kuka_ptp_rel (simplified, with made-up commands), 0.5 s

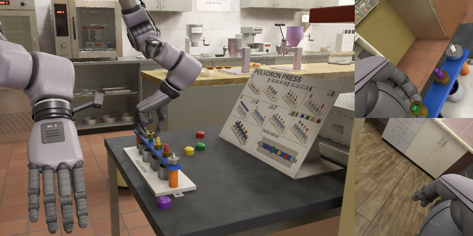R joints 39 -20 31 147 38 -152, 620 59 124, 0 0 -100, 100 0 0, 96, tips 15 -12 123, 26 105 124, 5 106 125, -16 106 122, -40 102 103. L joints -17 24 104 57 -101 -112, 220 315 100, 0 0 -100, 50 86 0, 15, tips 15 -32 124, 22 -62 125, 5 -60 125, -12 -43 56, -28 -40 51. Torso joints 725. Base. Camera 1144 37 397, -90 35 -25, 37 93 0

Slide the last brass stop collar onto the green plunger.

L: PTP_REL {A1 0.72, A2 -1.24, A3 -2.64, A4 -1.51, A5 0.63, A6 -1.99}
L: GRIP(0.2)
